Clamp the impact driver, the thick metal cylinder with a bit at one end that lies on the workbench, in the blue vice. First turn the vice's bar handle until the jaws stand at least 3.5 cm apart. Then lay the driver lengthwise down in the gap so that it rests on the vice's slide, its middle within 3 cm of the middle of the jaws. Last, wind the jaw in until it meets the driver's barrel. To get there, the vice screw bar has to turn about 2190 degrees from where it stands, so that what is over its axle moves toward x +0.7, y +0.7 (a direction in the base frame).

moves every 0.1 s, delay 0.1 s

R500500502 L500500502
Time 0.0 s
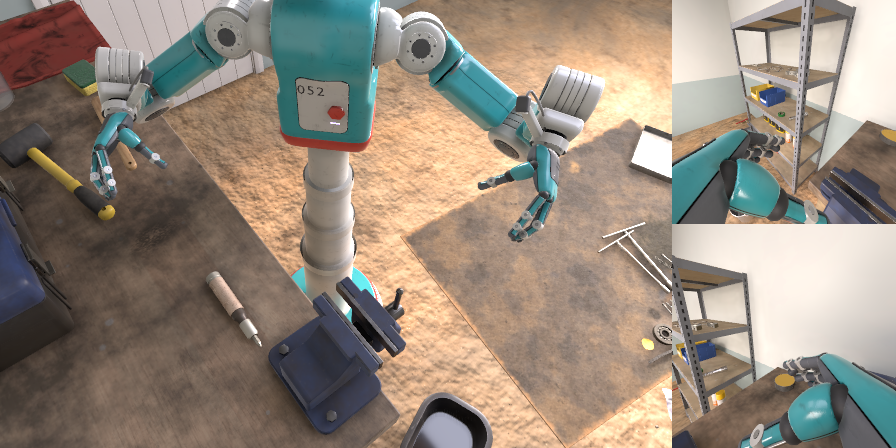C556 R437620352560552440439481423064t510492581i514569582m503570583r492570580l481569568e415645422 L552618339426563475465496594064t510508581i514431582m503430583r492430580l481431568e578639396

Lt505498501i500498499m500499500
L500499501t524483500i501494497m500494499r500498499
L500499501t538462491i502484491m500485497r499491497l498497498
Lt534445478i503479486m500478492r498481490l496494496
Lt509440468i503481485m500476487r497481489l493489491
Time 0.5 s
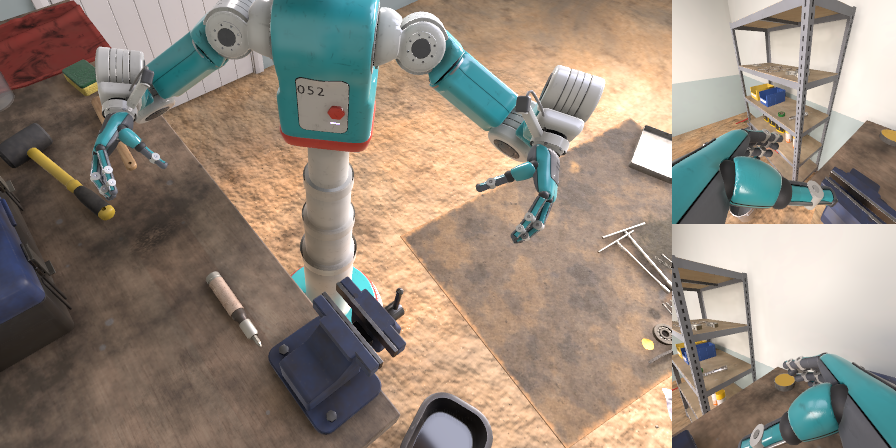C556 R437620352560552440439481423064t510492581i514569582m503570583r492570580l481569568e415645422 L552618339426563475465496594060t532494582i515424579m503424582r492427579l481431567e578639396

Lt490455473m500486491r498484488l494490490
Lt487476486i501498498m500493494r499494495l496495495
Lt492493496
Lt498503505i501506506m500517510r500509507
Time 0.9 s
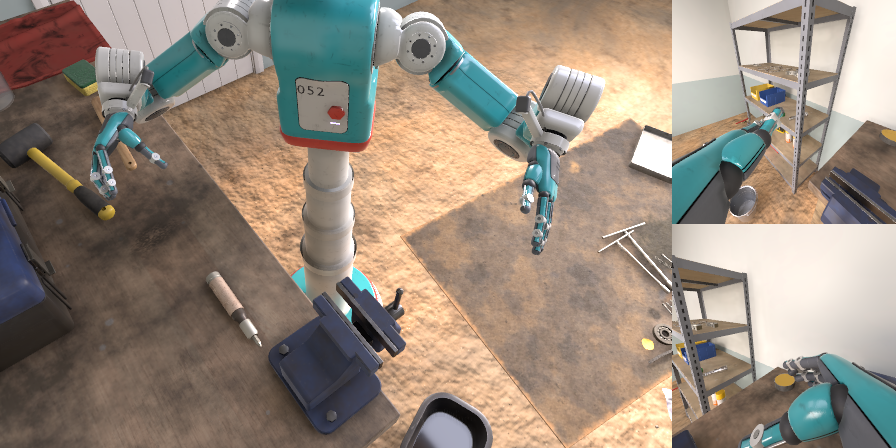C556 R437620352560552440439481423064t510492581i514569582m503570583r492570580l481569568e415645422 L552618339426563475465496594021t542434550i518406565m503402571r489407567l475421559e578639396

Lt494508509i501513510m501555509r502538513l502517510
Lt488511511i501516511m501570483r504564495l508545505
Lt483512508i501514509m501553464r504558468l511553483
Lt487506503i500509504r503532459l508537468
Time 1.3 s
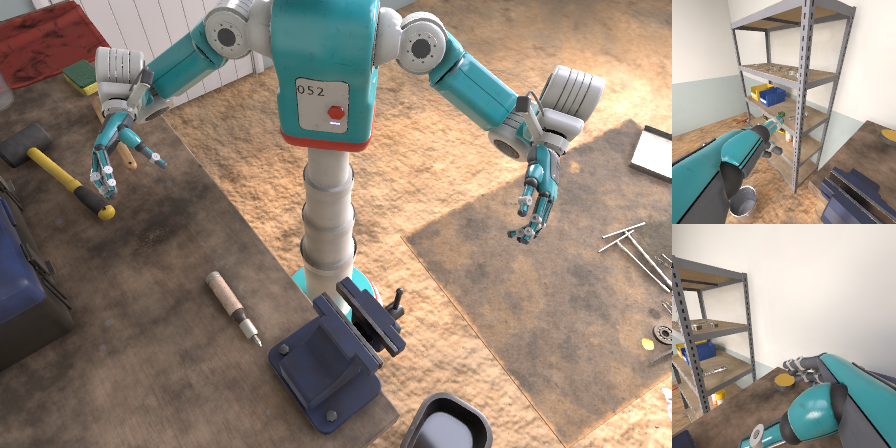C556 R437620352560552440439481423064t510492581i514569582m503570583r492570580l481569568e415645422 L552618339426563475465496594000t534440559i519418575m503452580r491443580l477439569e578639396

Lt494504501i500505502l505512471
Lt498502500
Lt500502501m500500496
R501499501500500499500
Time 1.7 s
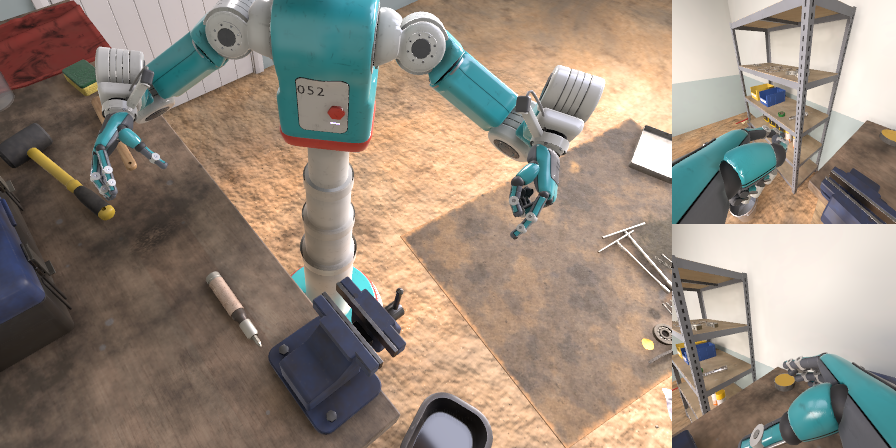C556 R437620352560552440439481423064t510492581i514569582m503570583r492570580l481569568e415645422 L552618339426563475465496594000t522447562i519427580m504474546r494475539l486475537e578639396

R505498501499498493500 Ll500500499
R512497502498494484500e502503500 Lt500501500
R520494503498491472500e503505502
R526490505499488460500e505507502
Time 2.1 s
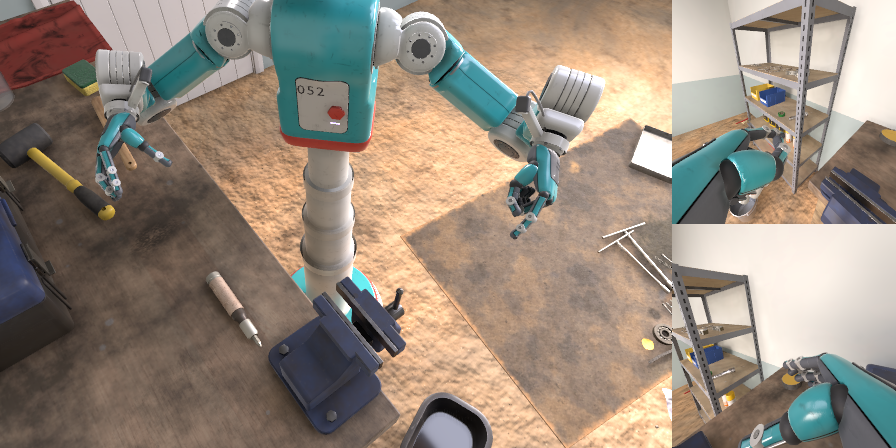C556 R439620352568544442441487421064t510492581i514569582m503570583r492570580l481569568e416646422 L552618339426563475465496594000t522448563i519427580m504474542r494475539l486475536e578639396

R528484508500485448500e508510503
R525478512503482437500e510512504
R516473514508479426500e512513505
R502471514513476416500e513514506
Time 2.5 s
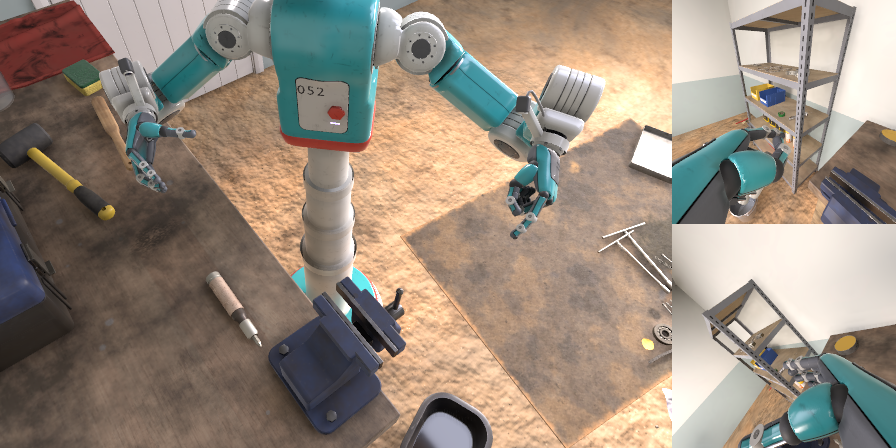C556 R451612355590485459463525410064t510492581i514569582m503570583r492570580l481569568e419650423 L552618339426563475465496594000t522449562i519427580m504474542r494475539l486475536e578639396

R485473512517474408500e515515508
R468482508520471401500e516515509
R454498502521468396500e518515510
R447519495520467393500
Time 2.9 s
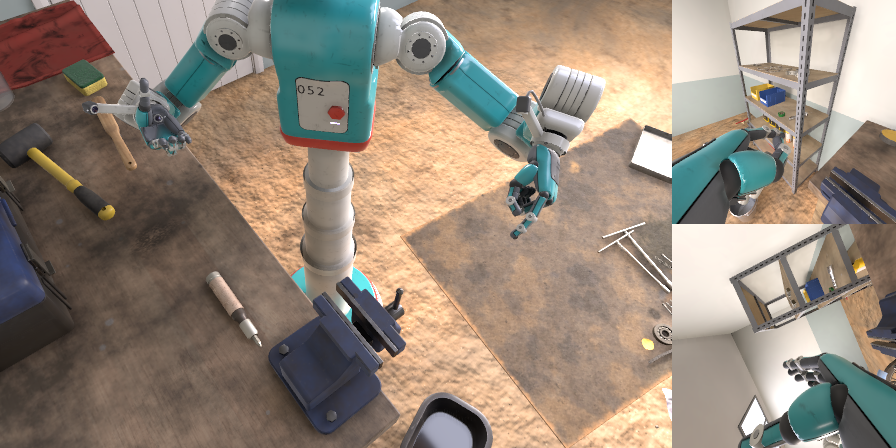C556 R444599359521408467551539424064t510492581i514569582m503570583r492570580l481569568e425656427 L552618339426563475465496594000t522449562i519427580m504474542r494475539l486475536e578639396

R449540491518468391500
R458560490516472391500
R472574492514477394500e520509513
R489581496513484398500e518507513
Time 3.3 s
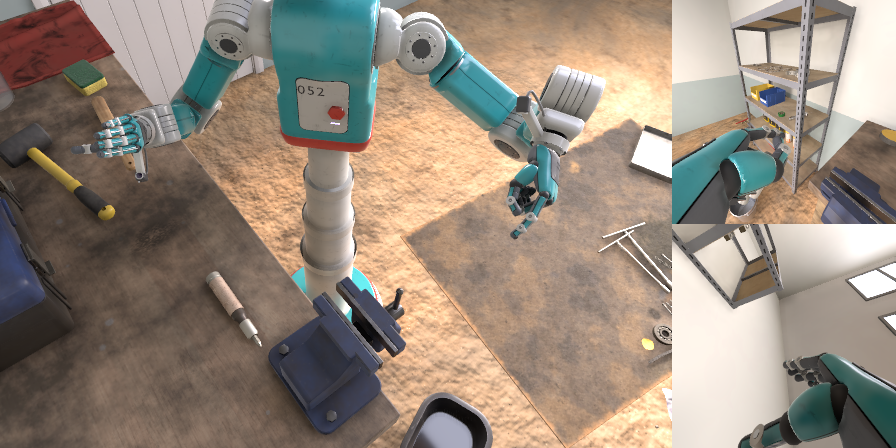C556 R421616355432476431566439456064t510492581i514569582m503570583r492570580l481569568e433662433 L552618339426563475465496594000t522449562i519427580m504474542r494475539l486475536e578639395

R505580502513491404500e517505512
R517573508513496413500e516504511
R525563512514500424500e515504510
R529551515514503436500e513503508
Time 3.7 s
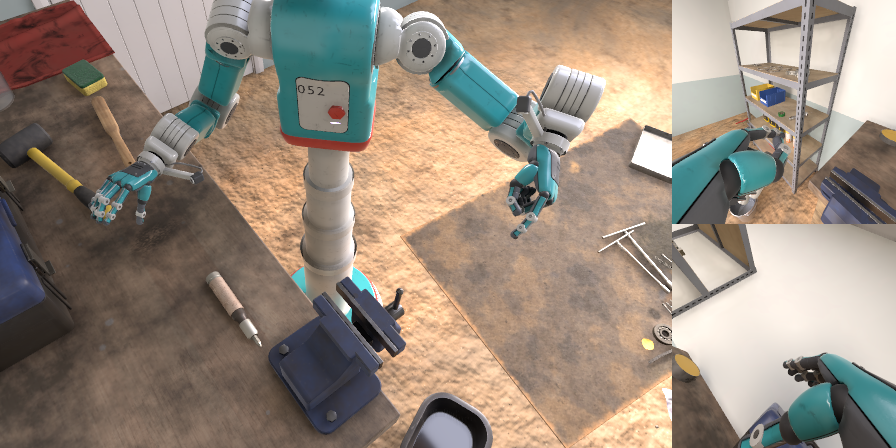C556 R423652354481566427462427443064t510492581i514569582m503570583r492570580l481569568e441665439 L552618339426563475465496594000t522449562i519427580m504474542r494475539l486475536e578639396

R529538515514504448500e510502506
R524526513512504461500e507501504
R517517510508503474500e505500503
R508509506505502486500
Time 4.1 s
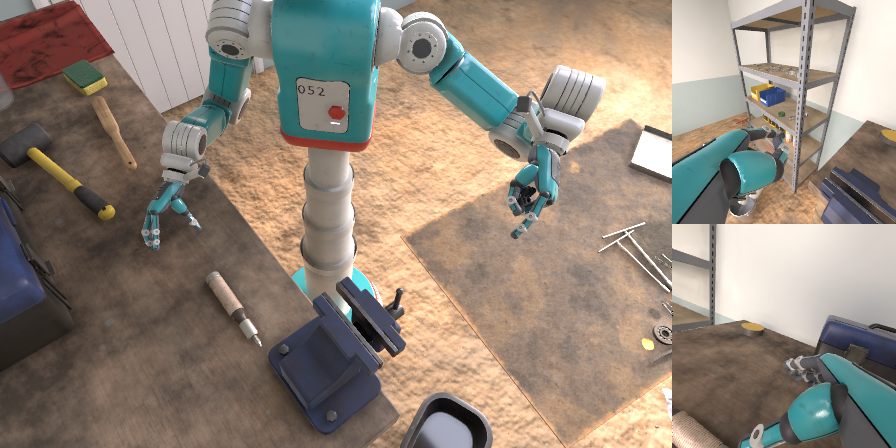C556 R437670360536573442423488437064t510492581i514569582m503570583r492570580l481569568e446666442 L553618339426563475465496594000t522449562i519427580m504474542r494475539l486475536e578639395

R502502503
hold
hold
hold
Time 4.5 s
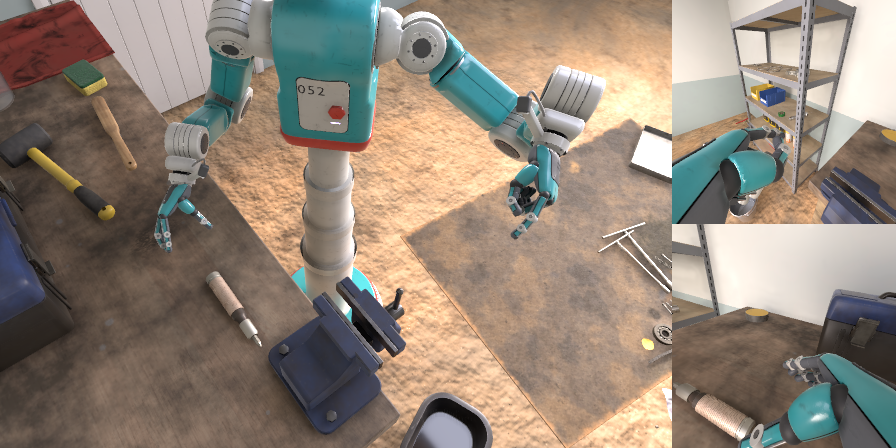C556 R439672362544571445421501439064t510492581i514569582m503570583r492570580l481569568e446665443 L552618339426563475465496594000t522449562i519427580m504474542r494475539l486475536e578639395

hold
hold
R498499502
hold
R499500502
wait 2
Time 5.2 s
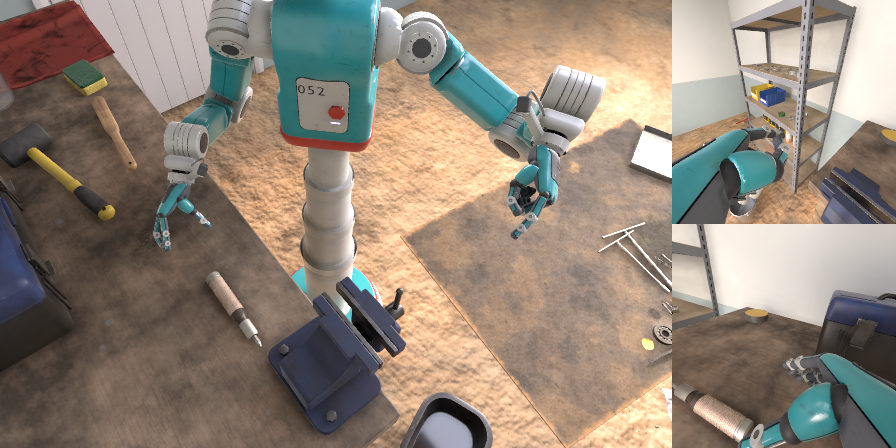C556 R439672362543571445421500439064t510492581i514569582m503570583r492570580l481569568e446665443 L552618339426563475465496594000t522449562i519427580m504474542r494475539l486475536e578639395

L493512508502500506500
L488524514504500513500
L486530517504499516500
L485530517504499516500
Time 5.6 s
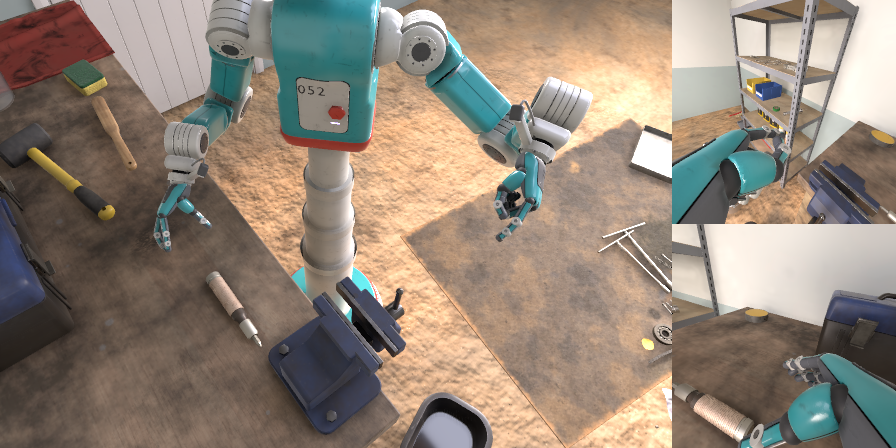C556 R439672362543571445421500439064t510492581i514569582m503570583r492570580l481569568e446665443 L549624342419555477466489593000t522449562i519427580m504474542r494475539l486475536e575645398

L485530517505499516500
L485530516505500516500
L485530516504500516500
L485530517504500515500
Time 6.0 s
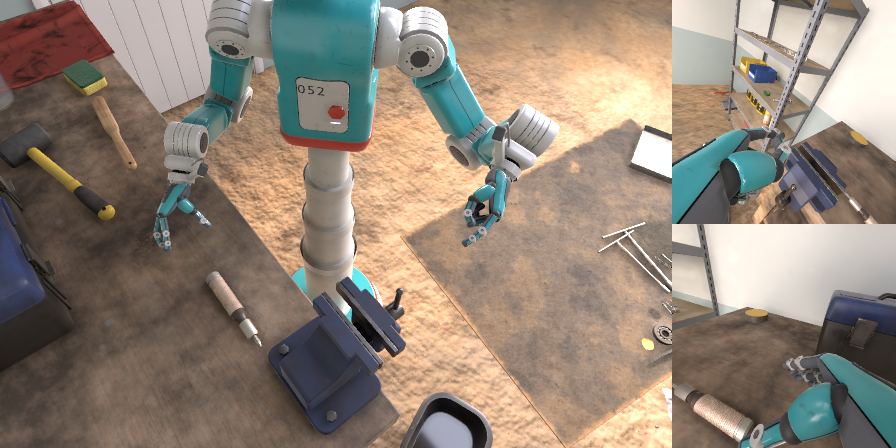C556 R439672362543571445421500439064t510492581i514569582m503570583r492570580l481569568e446665443 L543637349409535479469475592000t522449562i519427580m504474542r494475539l486475536e566658408

L485530517505500515500
L485530516505499516500
L485531516505499516500e475508532
L485534515504500515500e484501534
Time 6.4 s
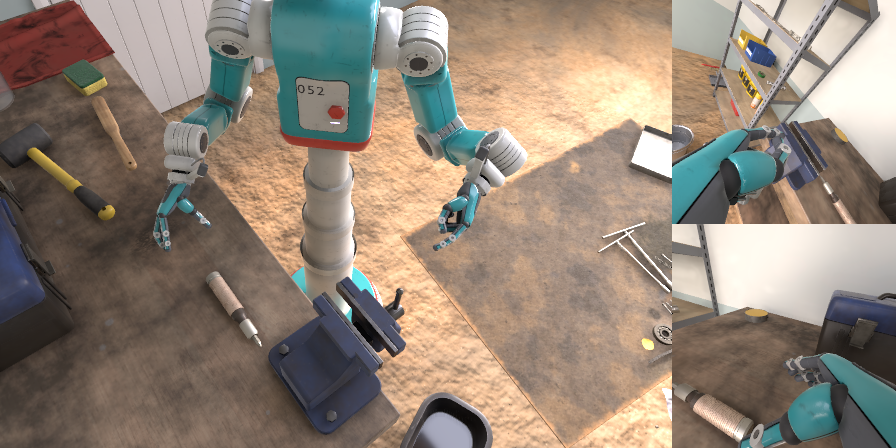C556 R439672362543571445421500439064t510492581i514569582m503570583r492570580l481569568e446665443 L536650355403514480476463589000t522449562i519427580m504474542r494475539l486475536e553666420

L486539511503500512500e494496531
L489543507503500509500e501494523
L491545502e507495512
L494543498e506498502
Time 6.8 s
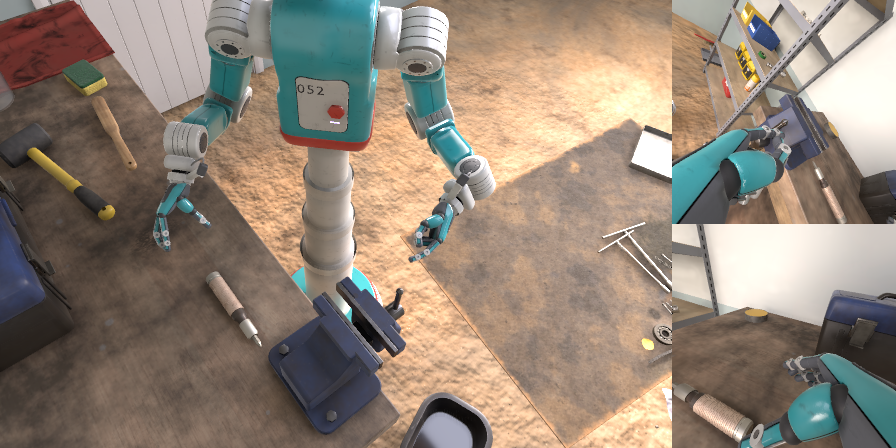C556 R439672362543571444421500439064t510492581i514569582m503570583r492570580l481569568e446665443 L531666359402499480482455588000t522449562i519427580m504474542r494475539l486475536e549665433

L497528498e502500498
hold
hold
L500499501
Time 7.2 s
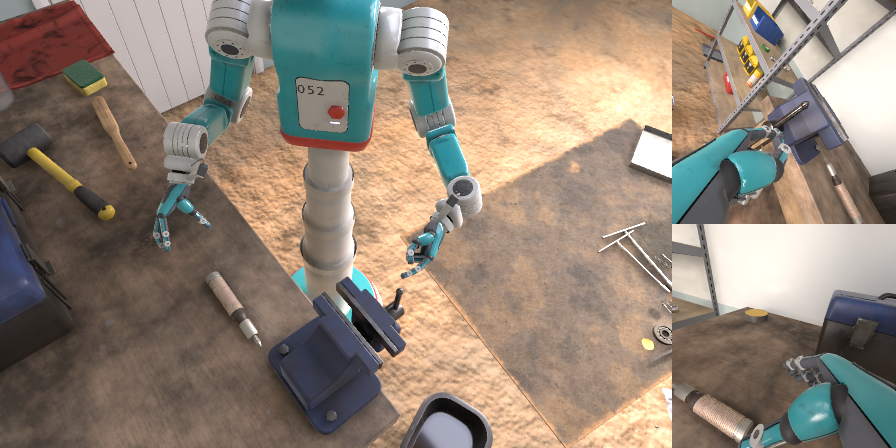C556 R439672362543571445421500439064t510492581i514569582m503570583r492570580l481569568e446665443 L529676358402499480482455588000t522449562i519427580m504474542r494475539l486475536e550665434

L498499499
L491498492e505500493
L482498485e504502487
L477498482e498505483
L480497479
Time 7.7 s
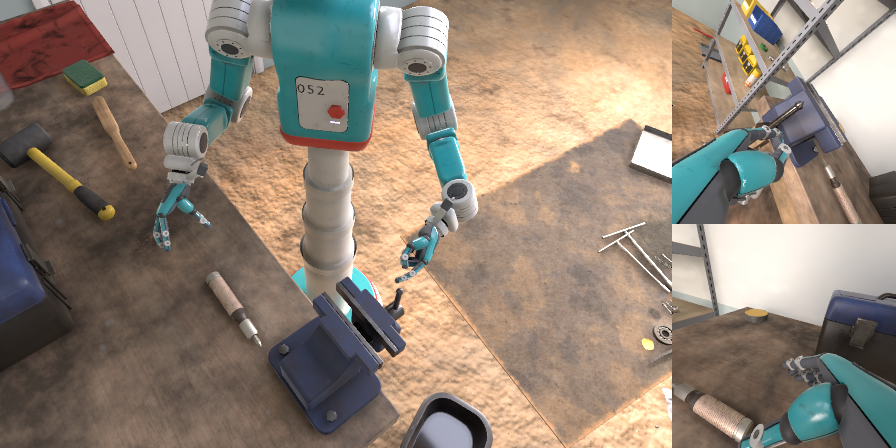C556 R439672362543571444421500439064t510492581i514569582m503570583r492570580l481569568e446665443 L527676356402499480482455588000t522449562i519427580m504474542r494475539l486475536e551665431

L501498470
L523502462500499500500
L531517462i501497499
L528534465i503489497
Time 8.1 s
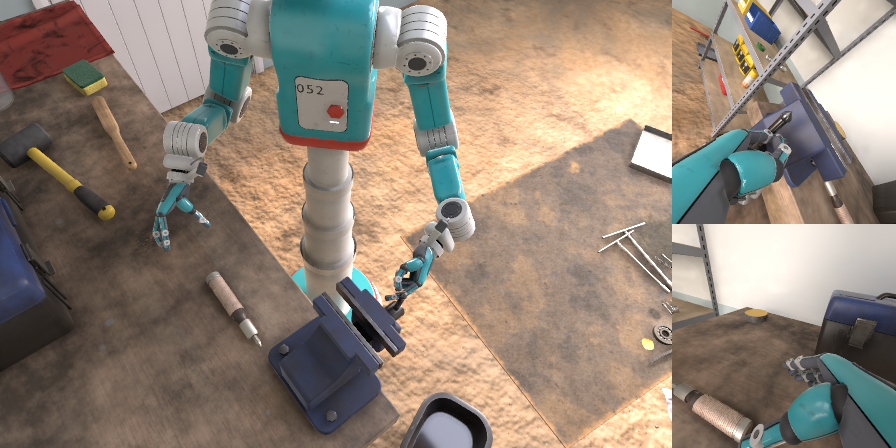C556 R438672363544571444421500439064t510492581i514569582m503570583r492570580l481569568e446666443 L524675343402499480482455587000t522449562i516438583m504474542r494475539l486475536e552667419

L517549481i503485496
L502555499
L486548521i501486495
L475534537i497491496
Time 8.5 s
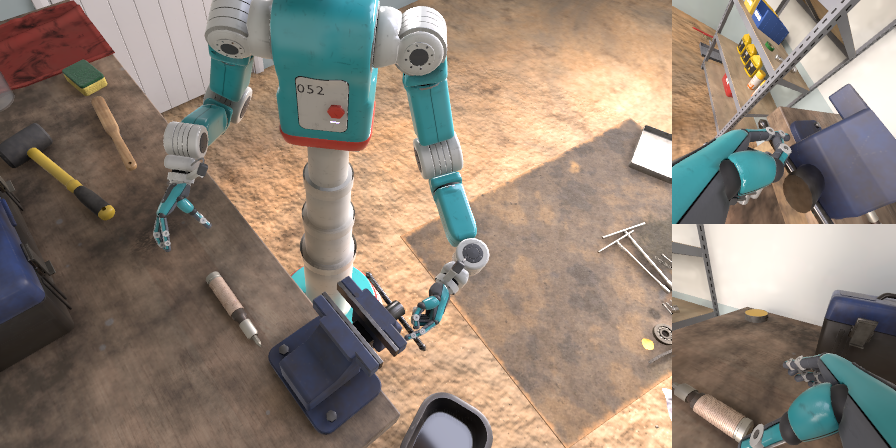C556 R439672362544571445421500439064t510492581i514569582m503570583r492570580l481569568e446666443 L531693335402499479482455588000t522449562i523431582m504474542r494475539l486475536e549666405

L469513545i495495497e489508544
L468490546i493499499e502502554
L475467538i495505503e516494550
L484451526i497510507
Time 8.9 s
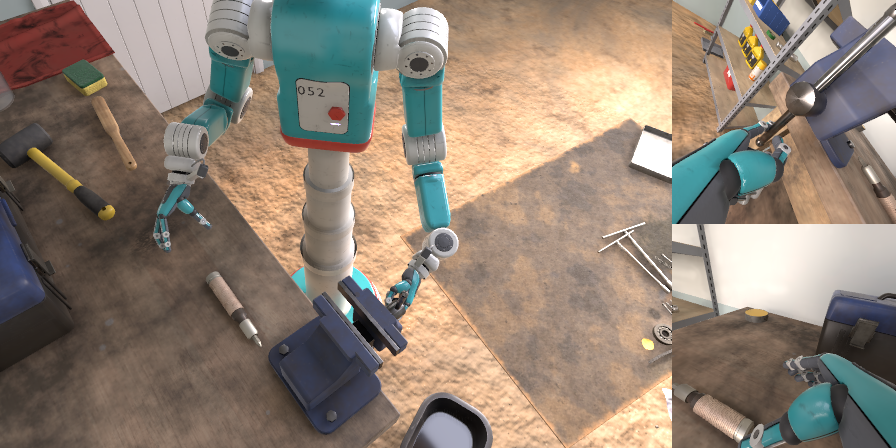C556 R439672362543571445421500439064t510492581i514569582m503570583r492570580l481569568e446665443 L520699349402500479481455587000t522449562i520414572m504474542r494475539l486475536e545668420

L496445506i501513509
L509447487
L522461469i513513508
L530479458i513508504
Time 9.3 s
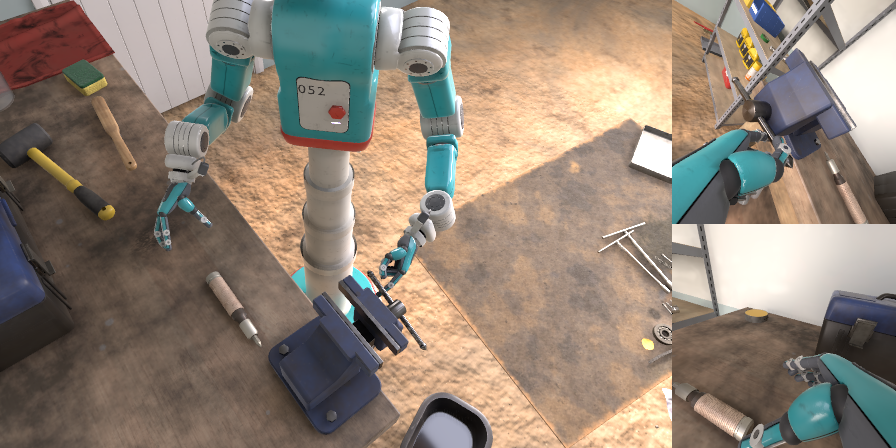C556 R439672363543571444421500439064t510492581i514569582m503570583r492570580l481569568e446665443 L519680353402499479482453586000t522449562i506422577m504474542r494475539l486475536e556664429

L532504456i514504502
L529526460i512498499
L519544474i509491498
L506554492i507486497
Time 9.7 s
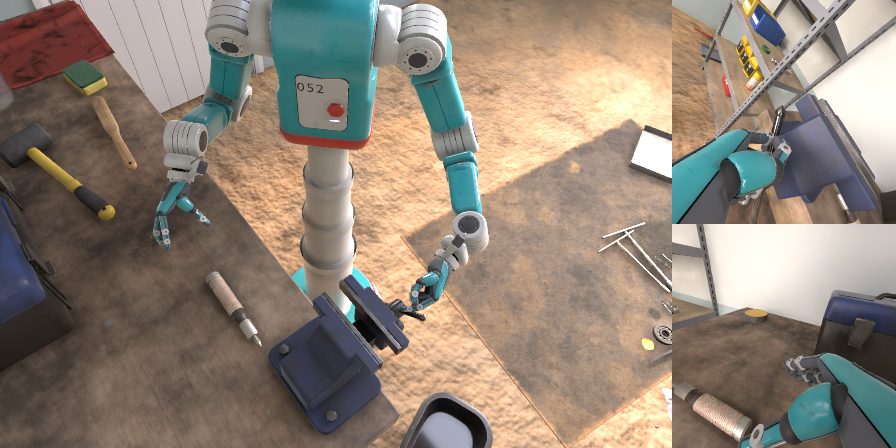C556 R439672363544571444421500439064t510492581i514569582m503570583r492570580l481569568e446665443 L531680338402499479482454587000t522449563i517445584m504474542r494475539l486475536e558663413

L490551514i506485497
L478540531i500487496
L470521543i497491497
L467499547i493494499e493505551
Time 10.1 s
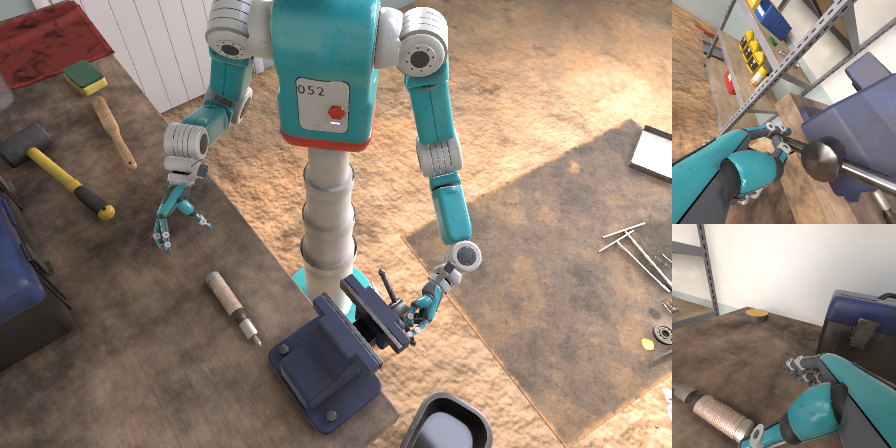C556 R439672362543571445421500439064t510492581i514569582m503570583r492570580l481569568e446665443 L529699340402499479482455588000t522448561i529429579m504474542r494475539l486475536e550666409

L471475542i492497500
L478456531i494507505
L492446512i498511507
L505444494i504515509
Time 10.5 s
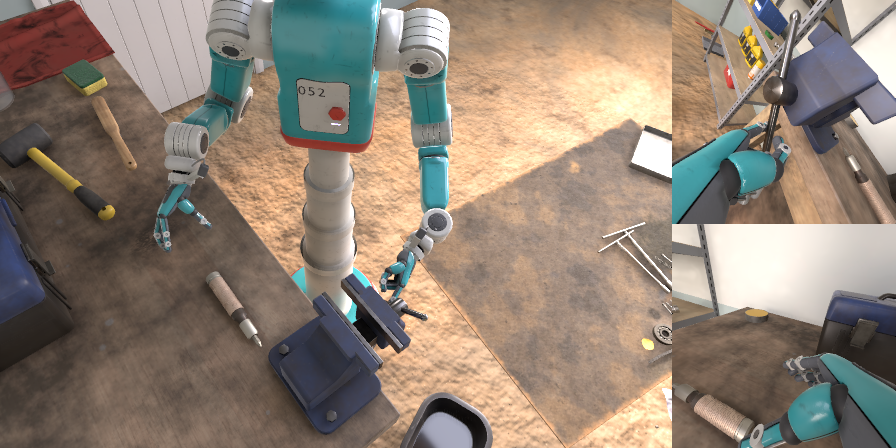C556 R439672362543571444421500439064t510492581i514569582m503570583r492570580l481569568e446665443 L519692355402500479481454587000t522449562i515412570m504474542r494475539l486475536e550666429

L519455475i510514508
L529472461i514510506
L533497456i514506503
L532520458i512500501
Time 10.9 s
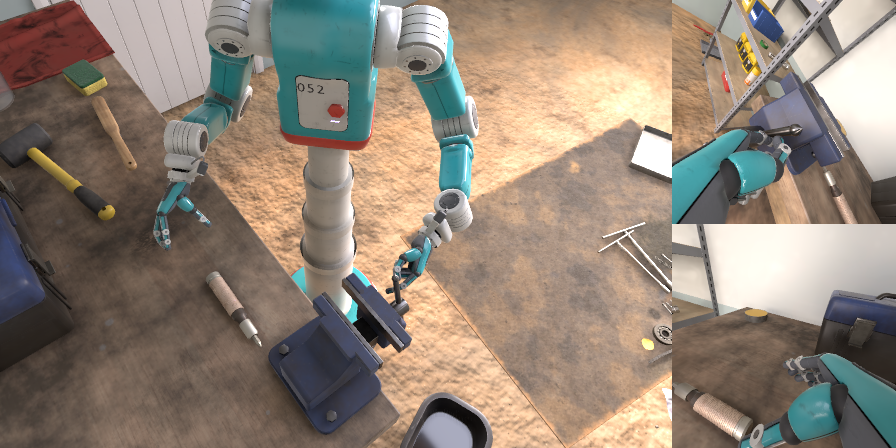C556 R439672363544571444421500439064t510492581i514569582m503570583r492570580l481569568e446665443 L525675348402499479482453587000t522449562i509434581m504474542r494475539l486475536e561662423

L523539470i509495498
L511551486i507488497
L495553507i505486497
L482546525i502489497
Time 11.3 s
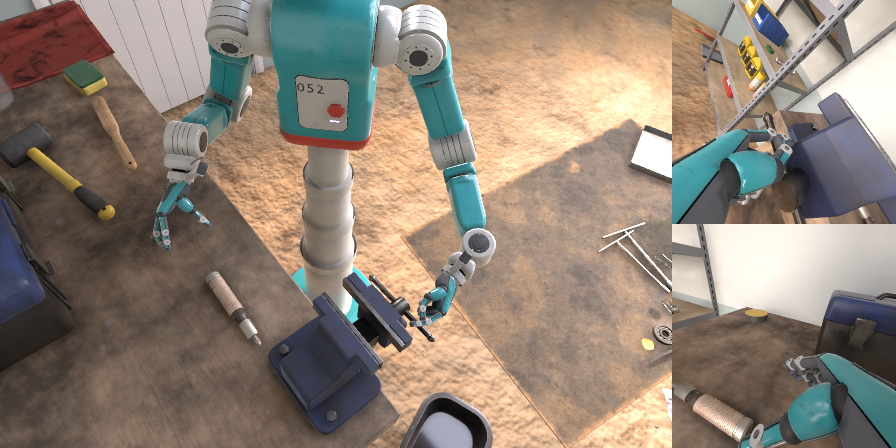C556 R439672362543571444421500439064t510492581i514569582m503570583r492570580l481569568e446665443 L534689336402499479482455587000t522449563i523442583m504474542r494475539l486475536e556664408

L472529540i499490497
L467508547i496493498
L469483544i493496500
L475462536i493503503
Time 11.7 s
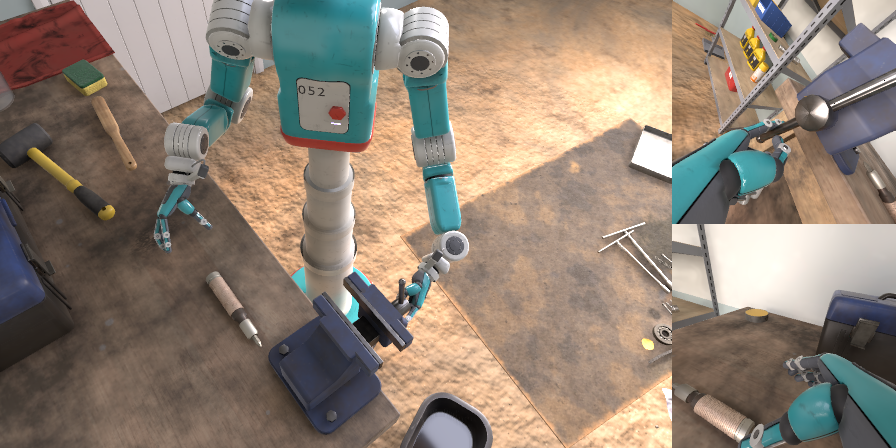C556 R439672362543571445421500439064t510492581i514569582m503570583r492570580l481569568e446665443 L525701348402499479481455587000t522449562i530420575m504474542r494475539l486475536e548667418

L487448519i495506505
L500443501i501511507
L515451481i506514509
L526466465i512510506
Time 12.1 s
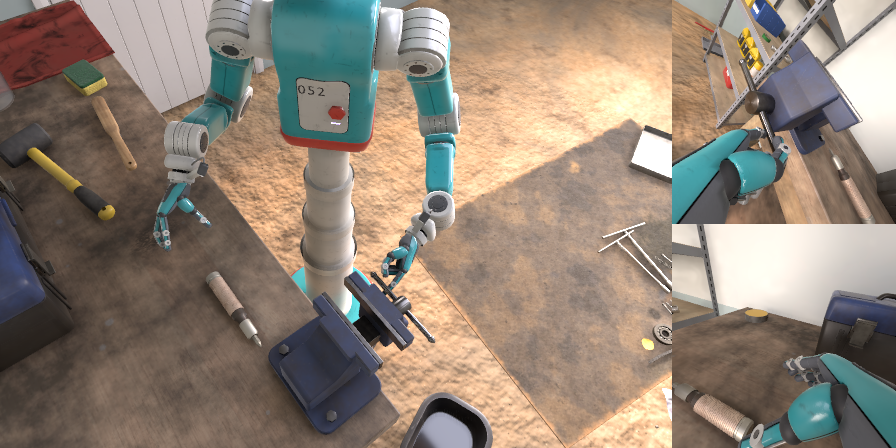C556 R439672363543571444421500439064t510492581i514569582m503570583r492570580l481569568e446665443 L520683357402499479482453587000t522449562i507417574m504474542r494475539l486475536e555664432

L533490457i513508504
L533512456i513504502
L527534465i510498499
L516549479i507493498
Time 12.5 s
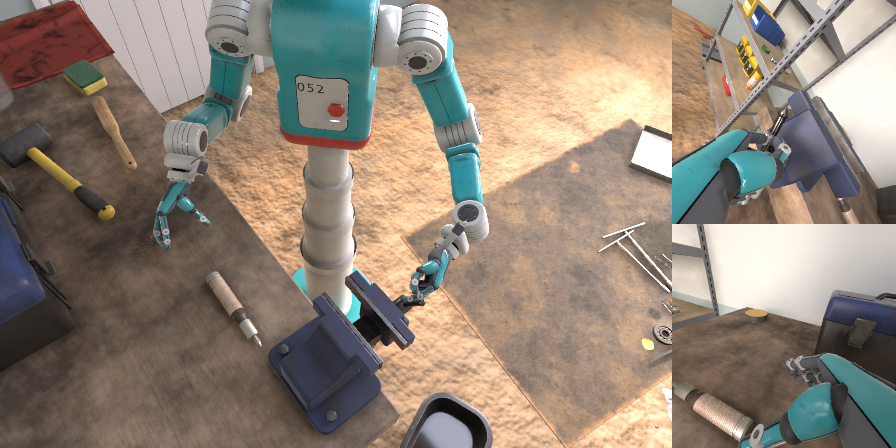C556 R439672363544571444421500439064t510492581i514569582m503570583r492570580l481569568e446665443 L532677342402499479482454587000t522449562i516441584m504474542r494475539l486475536e560663417

L500554500i506488497
L486550519i503487497
L475535536i499488497
L468516545t499500501i495492498
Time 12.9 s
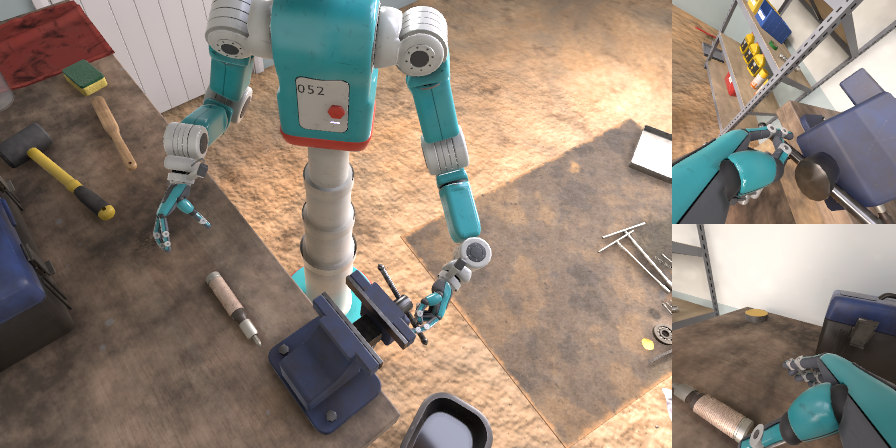C556 R439672362543571445421500439064t510492581i514569582m503570583r492570580l481569568e446665443 L533697340402499479482456588000t522448561i528434581m504474542r494475539l486475536e552665409

L468491546i493496500
L472470540i492500501
L483453525i495507505
L495444508i500513508
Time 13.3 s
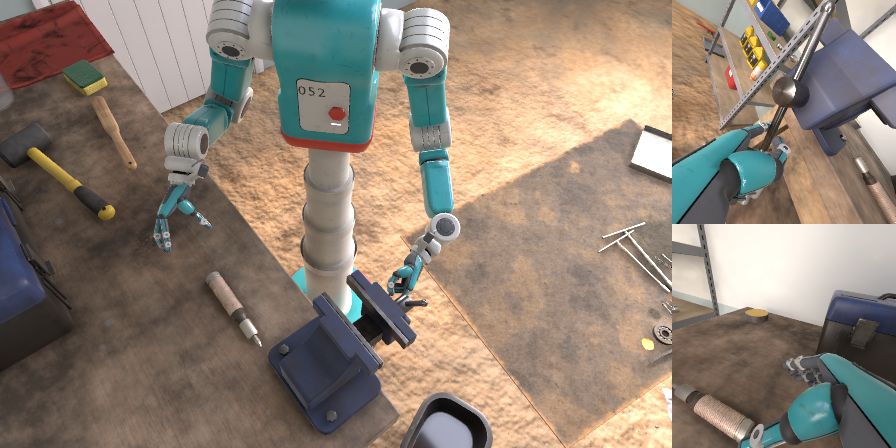C556 R439672362543571445421500439064t510492581i514569582m503570583r492570580l481569568e446665443 L522696355402500479481455587000t521449562i519413572m504474542r494475539l486475536e549667428

L510448488i506514508
L522460471i512510506
L531483459i513509504
L534504455i513505502
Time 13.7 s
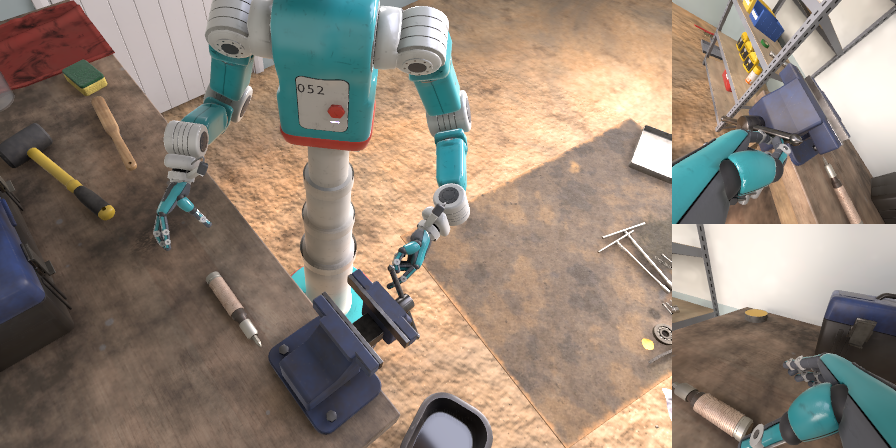C556 R439672363543571444421500439064t510492581i514569582m503570583r492570580l481569568e446665443 L525676353402499480482453587000t521449562i508428579m504474542r494475539l486475536e559662429

L529527461i510502501
L521545473i507493499
L506554493i506489498
L491553512i506487497
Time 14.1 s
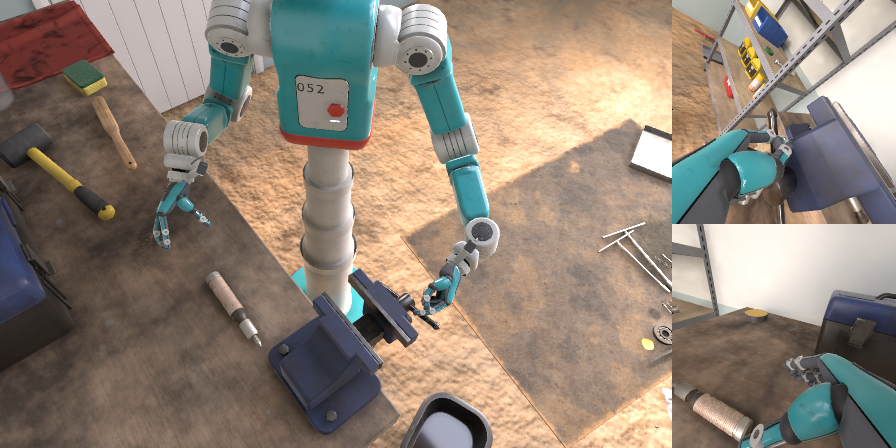C556 R439672363544571444421500439064t510492581i514569582m503570583r492570580l481569568e446665443 L536685339402499479482455588000t522450564i521444584m504474542r494475539l486475536e558664412

L478541530i502489497
L469524542i498491497
L467500547i494494499
L469477544i491499501
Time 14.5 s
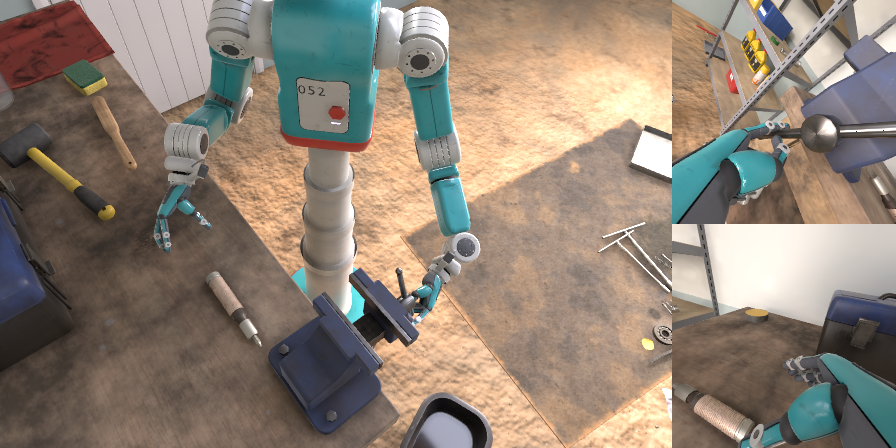C556 R439672362543571445421500439064t510492581i514569582m503570583r492570580l481569568e446665443 L530701347402499479481456588000t521448562i531425577m504474542r494475539l486475536e550667415

L478458530i493504504
L490446515i497509506
L505446494i502512507
L518454476i508513508
